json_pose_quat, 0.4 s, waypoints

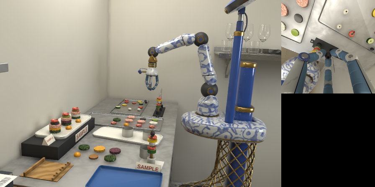R 457 -20 186, 1 0 -100, -3 -100 0, 14, tips 0 -15 146, 13 8 146, -13 8 146. Base. Camera 233 1734 498, 16 -97 -20, -98 -17 4
{"arm": {"position": [0.457, -0.020, 0.186], "rotation": [0.002, -1.000, 0.017, -0.006], "gripper": 0.014, "thumb": [0.000, -0.015, 0.146], "index": [0.013, 0.008, 0.146], "middle": [-0.013, 0.008, 0.146]}, "base": [0.000, 0.000, 0.000]}

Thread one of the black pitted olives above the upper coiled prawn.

{"arm": {"position": [0.393, 0.008, 0.223], "rotation": [0.000, -1.000, 0.017, 0.000], "gripper": 0.001, "thumb": [0.000, -0.010, 0.144], "index": [0.007, 0.004, 0.143], "middle": [-0.007, 0.005, 0.143]}}
